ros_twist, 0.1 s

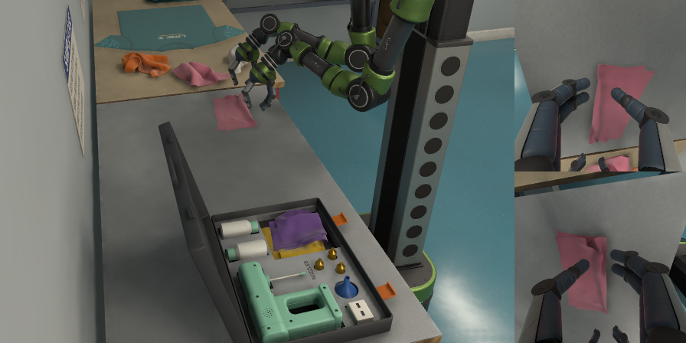R 424 -368 74, 19 1 -98, -98 -8 -19, 30, tips 0 -24 146, 12 23 147, -12 23 147. L 412 -167 75, 19 1 -98, 98 7 19, 30, tips 0 24 146, 12 -23 147, -12 -23 147. Base. Camera 757 1422 884, -18 -81 -56, -98 21 0

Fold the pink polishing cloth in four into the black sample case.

right_twist: {linear: {x: 0.005, y: -0.004, z: 0.031}, angular: {x: 0.00, y: 0.00, z: 0.00}}
right_gripper: {position: 0.030}
right_thumb: {thumb_x: 0.000, thumb_y: 0.000, thumb_z: 0.000}
right_index: {index_x: 0.000, index_y: 0.000, index_z: 0.000}
right_middle: {middle_x: 0.000, middle_y: 0.000, middle_z: 0.000}
left_twist: {linear: {x: 0.005, y: -0.001, z: 0.031}, angular: {x: 0.00, y: 0.00, z: 0.00}}
left_gripper: {position: 0.031}
left_thumb: {thumb_x: 0.000, thumb_y: 0.000, thumb_z: 0.000}
left_index: {index_x: 0.000, index_y: 0.000, index_z: 0.000}
left_middle: {middle_x: 0.000, middle_y: 0.000, middle_z: 0.000}
cmd_vel: {linear: {x: 0.000, y: 0.000}, angular: {z: 0.00}}
